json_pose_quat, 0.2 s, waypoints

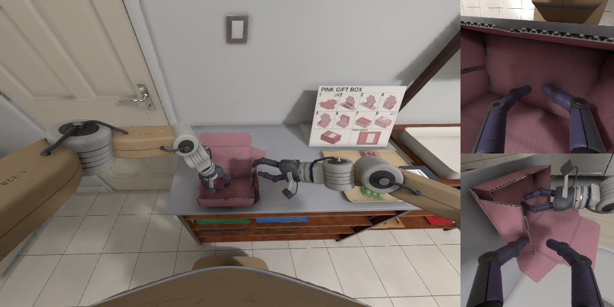R 413 -101 156, 43 73 -53, 14 52 84, 32, tips 0 -25 146, 0 23 145. L 420 36 23, 6 -30 -95, -19 93 -31, 17, tips 0 16 145, 0 -17 147. Base. Head 0 49. Camera 94 -1 607, 66 0 -75, 0 -100 0
{"right": {"position": [0.413, -0.101, 0.156], "rotation": [0.163, 0.167, 0.857, 0.459], "gripper": 0.032, "thumb": [0.000, -0.025, 0.146], "index": [0.000, 0.023, 0.145]}, "left": {"position": [0.420, 0.036, 0.023], "rotation": [0.016, -0.101, 0.983, -0.154], "gripper": 0.017, "thumb": [0.000, 0.016, 0.145], "index": [0.000, -0.017, 0.147]}, "base": [0.000, 0.000, 0.000], "head": [0.002, 0.850]}

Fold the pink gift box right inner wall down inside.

{"right": {"position": [0.413, -0.147, 0.159], "rotation": [0.189, 0.107, 0.906, 0.362], "gripper": 0.007, "thumb": [0.000, -0.016, 0.143], "index": [0.000, 0.010, 0.142]}, "left": {"position": [0.418, 0.038, 0.014], "rotation": [0.014, -0.102, 0.983, -0.155], "gripper": 0.034, "thumb": [0.000, 0.033, 0.150]}}
